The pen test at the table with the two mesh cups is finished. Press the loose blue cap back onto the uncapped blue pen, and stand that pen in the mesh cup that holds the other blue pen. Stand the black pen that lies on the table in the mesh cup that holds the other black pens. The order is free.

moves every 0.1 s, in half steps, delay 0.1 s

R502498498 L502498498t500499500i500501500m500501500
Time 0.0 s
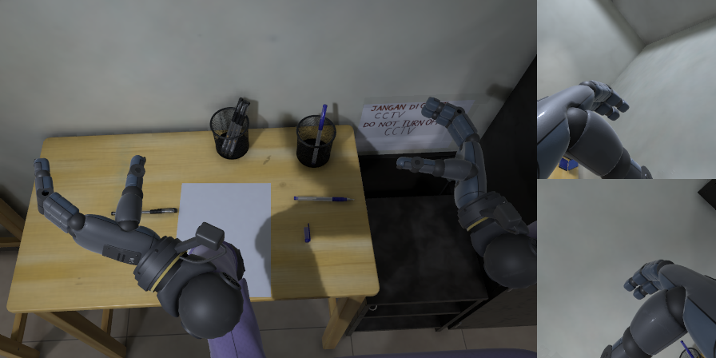C561 R554638344413492548548494587083t517489604i526592607m507592607e636687325 L453617319469491595589534532083t517511604i526408607m507408607e480696316

Lt502489502i500511501m500511501
Lt502488502i500519502m500519502
L502496496t502491501i500519501m500519501
Li500519499m500519499
Li500519497m500519497
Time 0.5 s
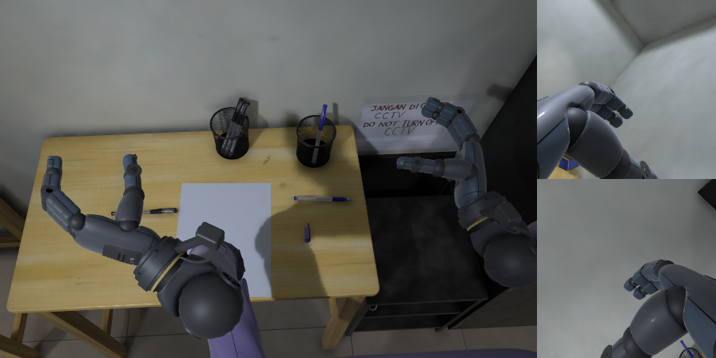C561 R554638344413492548548494587083t517489604i526592607m507592607e636687325 L453617319469491595589534532060t518500606i526424608m507424608e480696316

Li500518496m500518496
Li500517495m500517495
Li500515495m500515495
Li500513496m500513496
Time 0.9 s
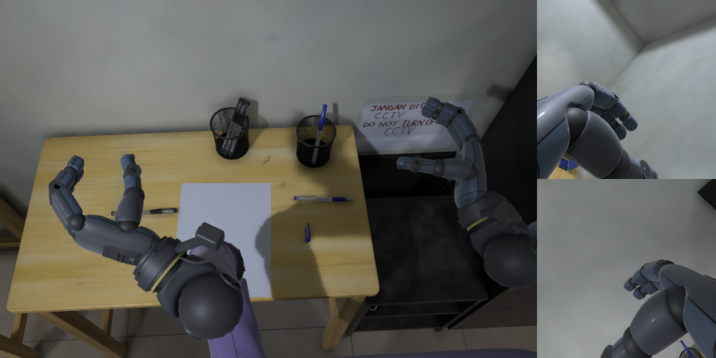C561 R554638344413492548548494587083t517489604i526592607m507592607e636687325 L453617319469491595589534532038t519499606i526446604m507446604e480696316

Li500512496m500512496
Li500509497m500509497
hold
hold
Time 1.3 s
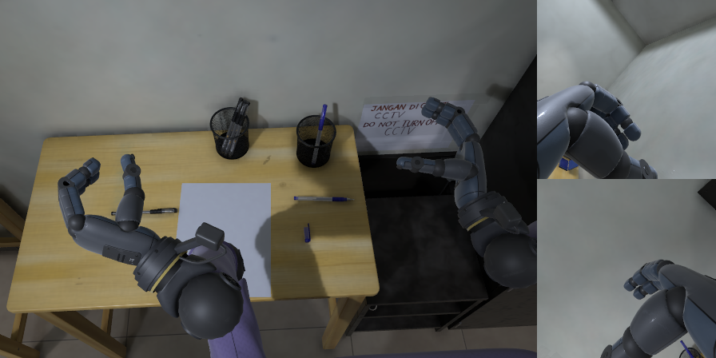C561 R554638344413492548548494587083t517489604i526592607m507592607e636687325 L453617318469491595589534532022t519499606i526461599m507461599e480696316

Lm500501499
hold
L504494496
hold
hold
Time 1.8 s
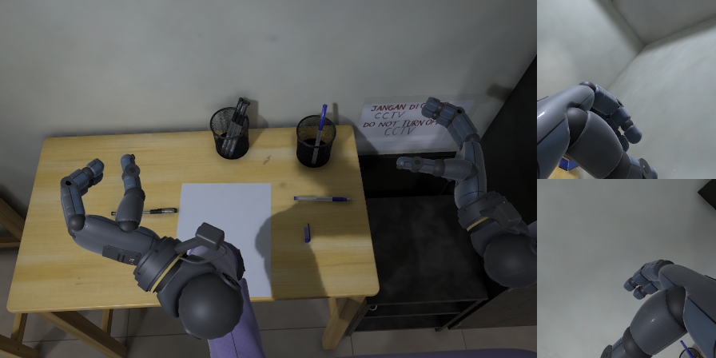C561 R554638344413492548548494587083t517489604i526592607m507592607e636687325 L454616318469491595589534532020t519499606i526464598m507464598e480695316

hold
L504500504503504510500
L509500513506508519500
L512502521509510527500
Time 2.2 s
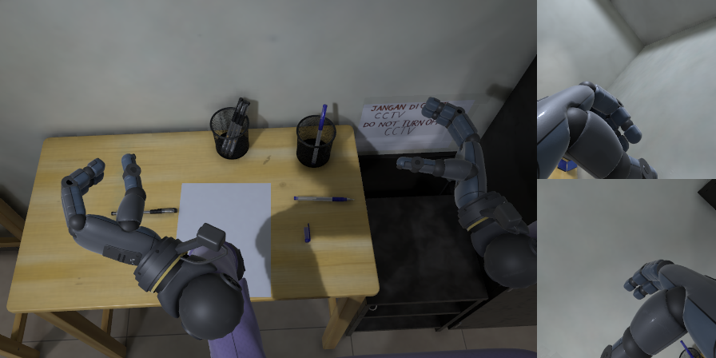C561 R554638344413492548548494587083t517489604i526592607m507592607e636687325 L454616319471490595588536531020t519499606i526464598m507464598e480697316

L515504525509512533500
L515504527510514535500
L515504525512514535500
L517504526512514535500
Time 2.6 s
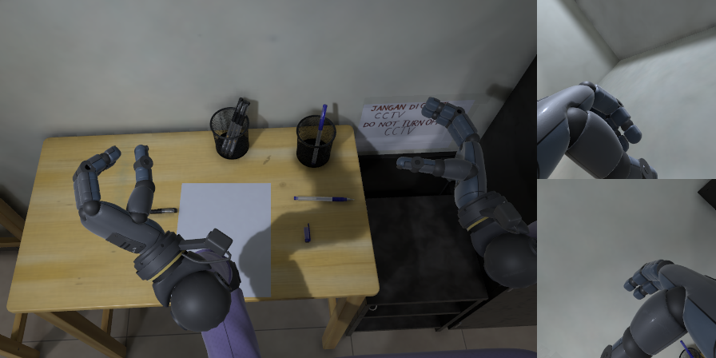C561 R554638344413492548548494587083t517489604i526592607m507592607e636687325 L457617324483478596580553526020t519499606i526464598m507464598e477709314

L519506526510514537500e464568466
L521510526510514537500e462564460
L525514524510514535500e465562455
L531520523512514535500e467558453
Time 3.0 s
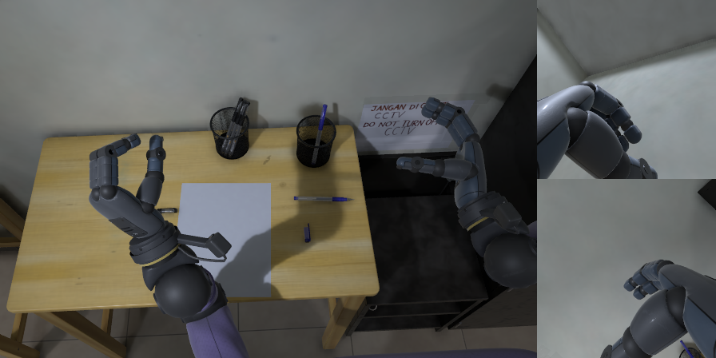C561 R554638344413492548548494587083t517489604i526592607m507592607e636687326 L461619331500468595566571524020t519499606i526464598m507464598e470723307

L534526521512514535500e467556449
L537532522510514535500
L542536518510514537500
L548544517510514537500
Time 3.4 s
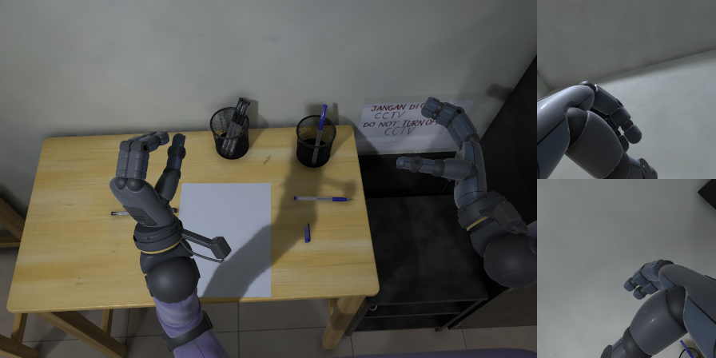C561 R554638344413492548548494587083t517489604i526592607m507592607e636687326 L468625336518464591549584524020t519499606i526464598m507464598e462734297

L554550517510516535500
L560556516510516535500
L564560511510514537500
L562564512510514537500
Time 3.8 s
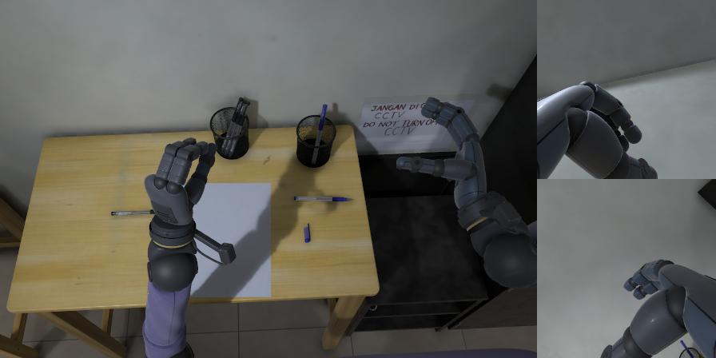C561 R554638344413492548548494587083t517489604i526592607m507592607e636687326 L482638340540465585525593526020t519499606i526464598m507464598e451741280

L560566514510516537500
L556562514510516535500
L552558513508514535500
L546556515508514537500
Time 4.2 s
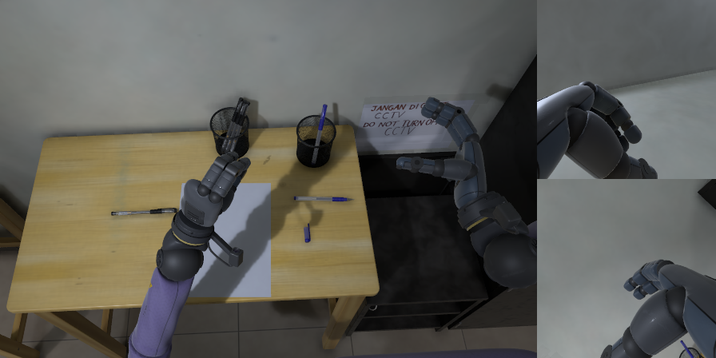C561 R554638344413492548548494587083t517489604i526592607m507592607e636687326 L493651342555471578506595531020t519499606i526464598m507464598e445738273

L540554516510516537500
L534552517510516535500
L532550517510514535500
L528548517510514537500
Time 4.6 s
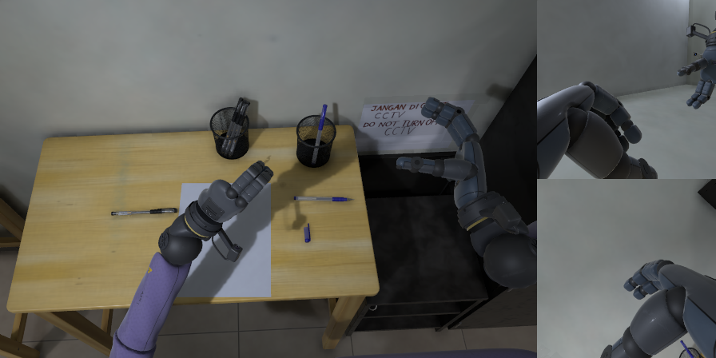C561 R554638344413492548548494587083t517489604i526592607m507592607e636687326 L502664346570482570485591538020t519499606i526464598m507464598e438729271

L526546517510514537500
L524544520510514535500
L522542520508516535500
L522542520510516537500
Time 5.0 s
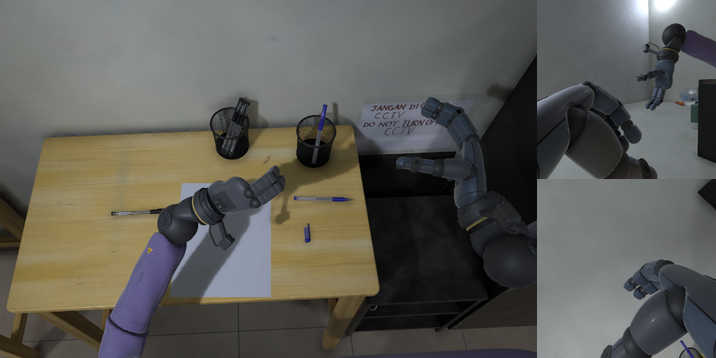C561 R554638344413492548548494587083t517489604i526592607m507592607e636687326 L508675350579497561467581548020t519499606i526464598m507464598e436721275

L520540518510514535500
L518540520510514535500
L516538520510514535500
L516538520510514535500
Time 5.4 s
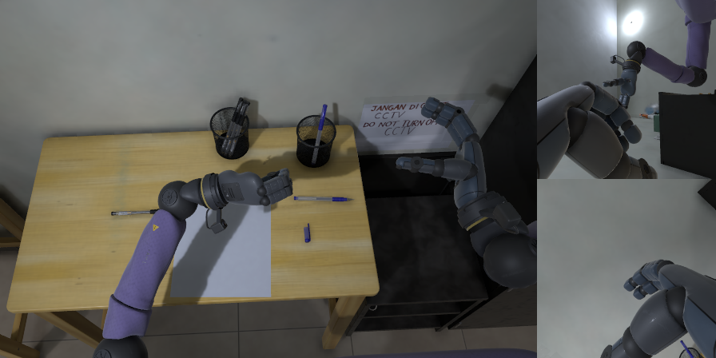C561 R554638344413492548548494587083t517489604i526592607m507592607e636687326 L512687355585517551452564559020t519499606i526464598m507464598e440714285

L516538518510514535500
L516536518510514535500
L516534518510514535500
L516534518510514537500
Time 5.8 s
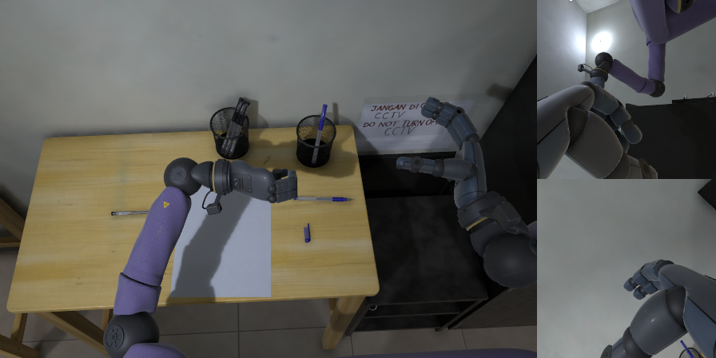C561 R554638344413492548548494587083t517489604i526592607m507592607e636687326 L515695359583533544445549568020t519499606i526464598m507464598e444711292

L516536516510514537500
L518534514512514535500
L518534514512516535500
L518532514510516535500
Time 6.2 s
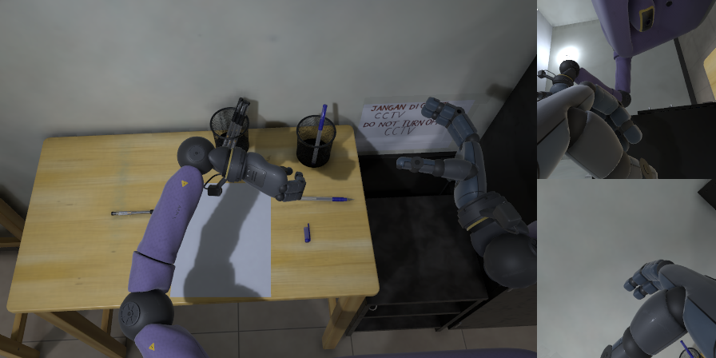C561 R554638344413492548548494587083t517489604i526592607m507592607e636687326 L518704363577551539443528577020t519499606i526464598m507464598e451705300

L517532512510514535500
L519530510510514535500
L519530510510514535500
L519528508512514535500
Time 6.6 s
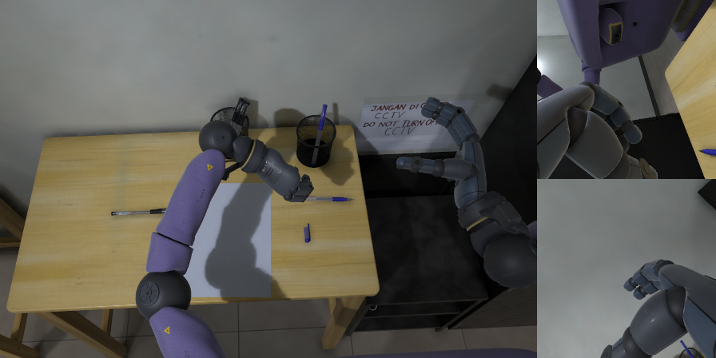C561 R554638344413492548548494587083t517489604i526592607m507592607e636687326 L521712366566567535448507585020t519499606i526464598m507464598e458700306

L519526506512516535500
L519526504510516535500
L518524502510514535500
L518522502512514535500
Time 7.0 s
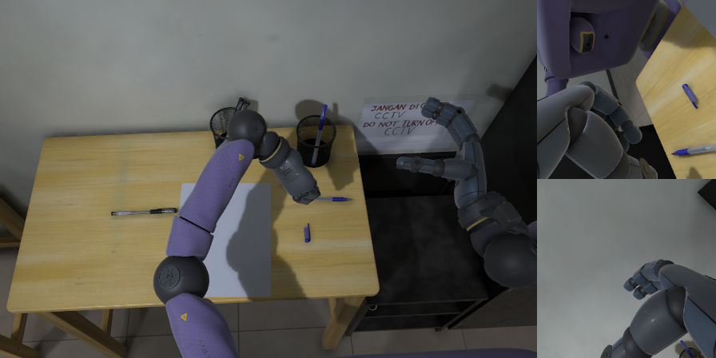C561 R554638344413492548548494587083t517489604i526592607m507592607e636687326 L524719368551579534459488590020t519499606i526464598m507464598e466695311

L518522500512516535500
L520522500510516535500
L520522500510516535500
L518524500512516535500
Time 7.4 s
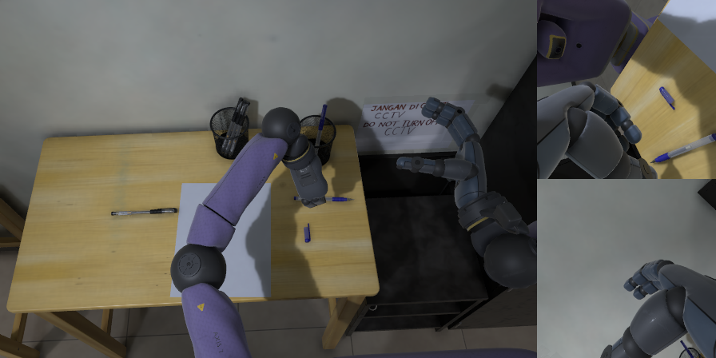C561 R554638344413492548548494587083t517489604i526592607m507592607e636687326 L527725369533587536475472593020t519499606i526464598m507464598e474691314

L518530502509514533500
L517540510505510528500
L514548517502506522500
L510544517499502514500
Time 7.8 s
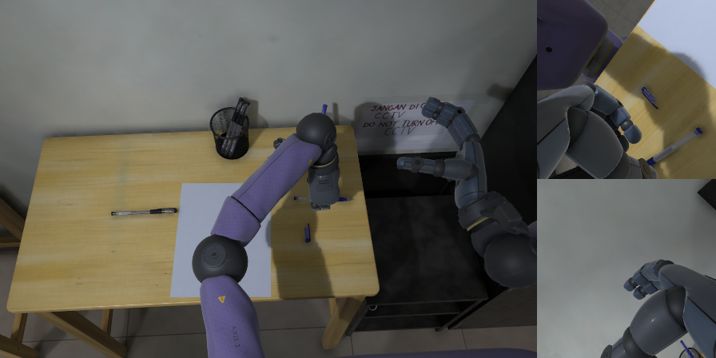C561 R554638344413492548548494587083t517489604i526592607m507592607e636687326 L531733371514591539494462592020t519499606i526464598m507464598e486691318

L505530512499500506500
R500496496 L502514504
hold
hold
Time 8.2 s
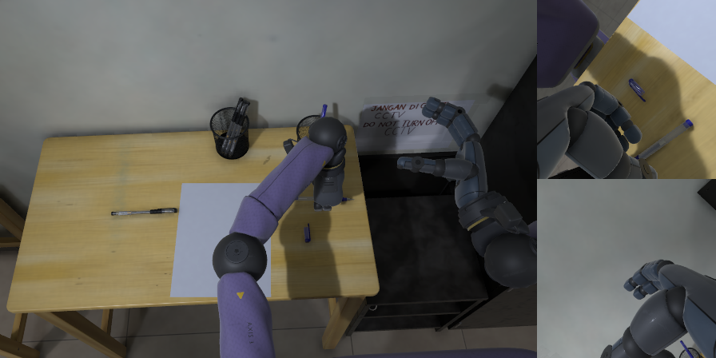C561 R554638344413492548548494587083t517489604i526592607m507592607e636687326 L532739374510592538496462593020t519499606i526464598m507464598e490693318

hold
L500514496499502506500t500502500
L500532496497504512500
L502548496497504514500
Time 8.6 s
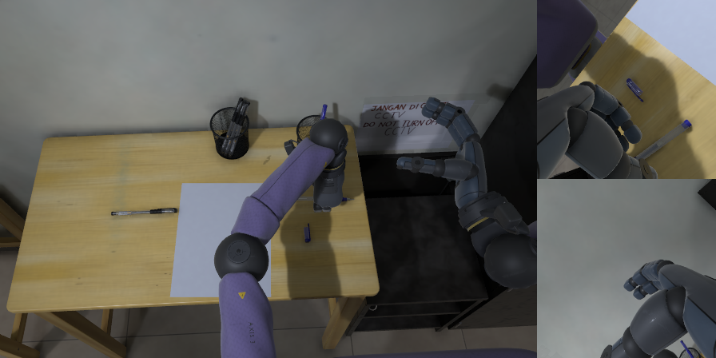C561 R554638344413492548548494587083t517489604i526592607m507592607e636687326 L532742374508593537498463593021t519500606i526464598m507464598e490693319

L500552498499504514500
L500544502
L499530506
L501518506
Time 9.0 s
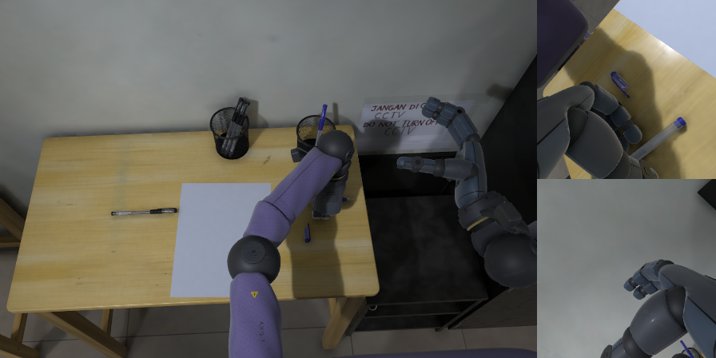C561 R554638344413492548548494587083t517489604i526592607m507592607e636687326 L532752374502593536503464593022t519501606i526464598m507464598e495697319

L500508504
hold
Li500499500
hold
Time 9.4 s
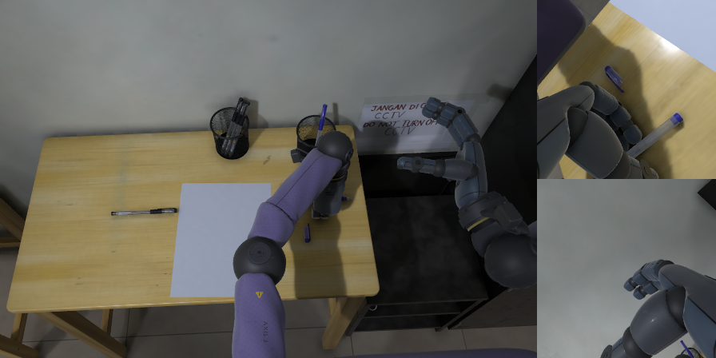C561 R554638344413492548548494587083t517489604i526592607m507592607e636687326 L532754376502593536503464593022t519501606i526464598m507464598e498699319

Li500498501
Lt501491500i500497501
Lt501486501i500497502
Lt500486501i500496503m500500501
Lt500487500
Lt501488499m500501501
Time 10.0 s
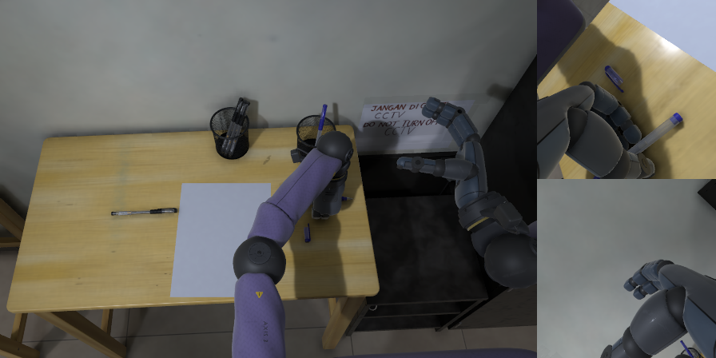C561 R554638344413492548548494587083t517489604i526592607m507592607e636687326 L532754376502593536503463593011t520490607i526464598m507464598e498699319

Lt501487498
Lt500486498m500502500
Lt500486497m500503499
Li500497501m500504498
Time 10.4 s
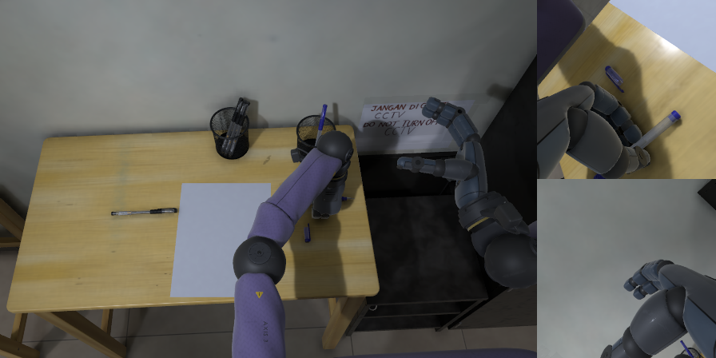C561 R554638344413492548548494587083t517489604i526592607m507592607e636687326 L532754376502593537503463593004t520482606i526463599m507463599e498699319

Lt500487497m500505497
Li500498500m500505496
hold
hold
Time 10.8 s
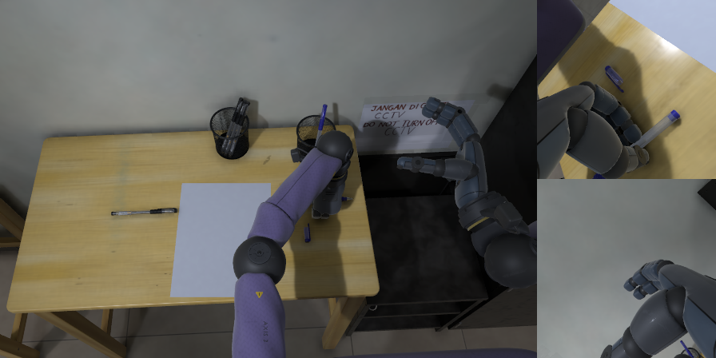C561 R554638344413492548548494587083t517489604i526592607m507592607e636687326 L532754376502593537503463593003t520481606i526463599m507463598e498699319

L500490496
L500478496
L500462496
L500456496
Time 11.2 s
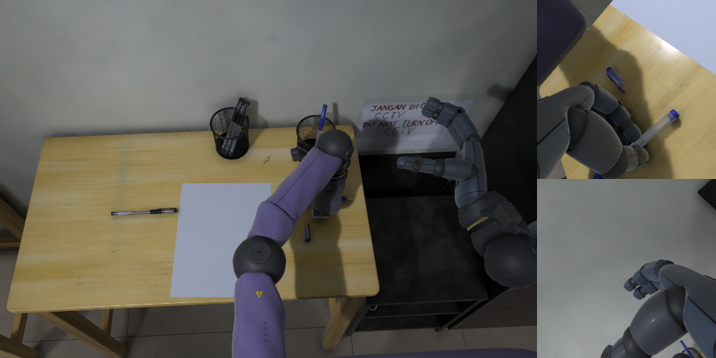C561 R554638344413492548548494587083t517489604i526592607m507592607e636687326 L532752376502593536503463593003t520480606i526462598m507462598e498698319

L500462496
L502472496
L500484496
hold
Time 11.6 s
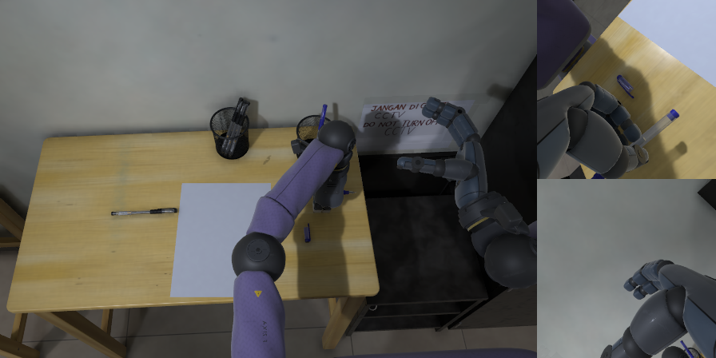C561 R554638344413492548548494587083t517489604i526592607m507592607e636687326 L532745376502593536503463593003t520480606i526462599m507462598e498694319

hold
hold
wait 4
L501494488500490500500
L504490481500480500500
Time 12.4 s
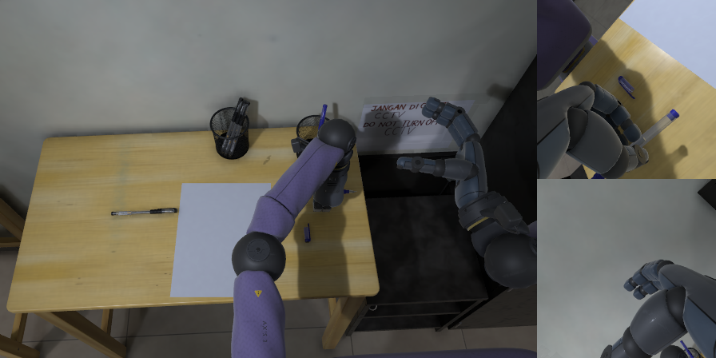C561 R554638344413492548548494587083t517489604i526592607m507592607e636687326 L532744376501593536502464593003t520480606i526462599m507462598e498694319

L508488477500472500500
L509486473500466500500
L509484471500462500500
L509486473500460500500
